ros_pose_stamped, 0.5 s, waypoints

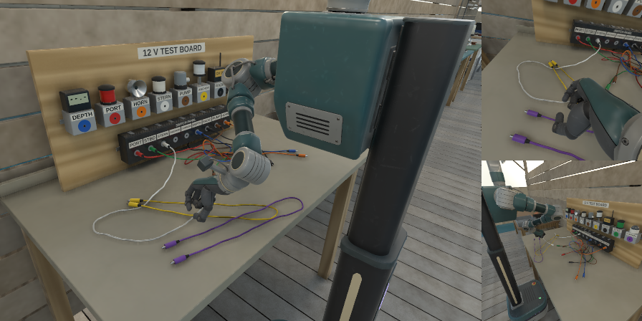R 308 135 60, 13 43 -89, 94 -34 -3, 14, tips 17 26 106, 17 67 108, 6 43 74, -10 40 66, -22 39 60. Base. Camera -169 574 557, 53 -71 -46, -78 -62 5
pose: {position: {x: 0.3079, y: 0.1355, z: 0.0603}, orientation: {x: -0.799, y: -0.554, z: -0.184, w: 0.144}}
gripper: {position: 0.0140}
thumb: {thumb_x: 0.0171, thumb_y: 0.0263, thumb_z: 0.1064}
index: {index_x: 0.0175, index_y: 0.0674, index_z: 0.1078}
middle: {middle_x: 0.0062, middle_y: 0.0432, middle_z: 0.0740}
ring: {ring_x: -0.0100, ring_y: 0.0402, ring_z: 0.0663}
little: {little_x: -0.0216, little_y: 0.0395, little_z: 0.0598}
base: {forward: 0.0000, left: 0.0000, turn_left: 0.000}

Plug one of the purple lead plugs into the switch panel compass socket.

pose: {position: {x: 0.2986, y: 0.1612, z: 0.0433}, orientation: {x: -0.777, y: -0.583, z: -0.188, w: 0.143}}
thumb: {thumb_x: 0.0170, thumb_y: 0.0261, thumb_z: 0.1064}
index: {index_x: 0.0175, index_y: 0.0674, index_z: 0.1077}
middle: {middle_x: 0.0062, middle_y: 0.0434, middle_z: 0.0735}
ring: {ring_x: -0.0100, ring_y: 0.0403, ring_z: 0.0667}
little: {little_x: -0.0212, little_y: 0.0393, little_z: 0.0592}
base: {forward: 0.0002, left: 0.0000, turn_left: 0.000}
